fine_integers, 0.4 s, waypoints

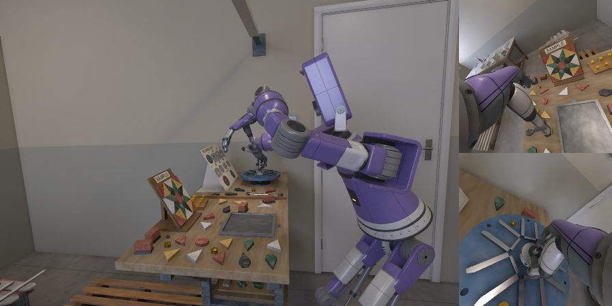R 220 -782 87, 0 0 -100, -69 -72 0, 13, tips 17 27 107, 18 65 108, 6 45 63, -10 43 56. L 478 -79 343, 0 0 -100, -100 0 0, 96, tips 15 12 123, 21 -106 124, 4 -106 125, -13 -107 122. Base. Camera 661 961 480, -13 -98 -15, -99 14 -5
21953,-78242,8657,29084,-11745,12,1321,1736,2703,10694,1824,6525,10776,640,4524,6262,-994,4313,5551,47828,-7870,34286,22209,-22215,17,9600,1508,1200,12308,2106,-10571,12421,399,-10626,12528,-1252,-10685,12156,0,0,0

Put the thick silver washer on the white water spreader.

21961,-78232,8232,29093,-11734,5,0,1713,3283,10394,1943,5713,10385,643,4441,6320,-990,4232,5609,47857,-7871,34275,22209,-22213,14,9600,1508,1200,12308,2106,-10571,12421,399,-10626,12528,-1252,-10685,12156,3,-10,1
